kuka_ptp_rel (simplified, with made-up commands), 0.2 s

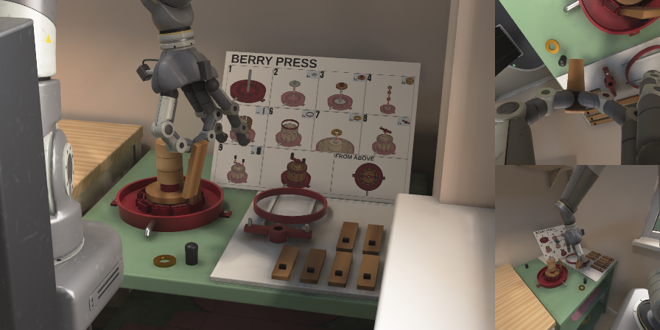R joints -17 11 -26 118 -25 66 4, 473 -101 195, -9 -18 -98, 89 -45 0, 5, tips 0 -17 158, 30 102 174, 0 11 160, -30 95 176. Torso joints 694. Base. Camera -818 -510 683, 91 22 -36, 24 -97 1

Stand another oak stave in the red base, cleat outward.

PTP_REL {A1 -3.16, A2 -0.06, A3 2.92, A4 -1.63, A5 -4.68, A6 1.88, A7 -4.97}
GRIP(0.0)
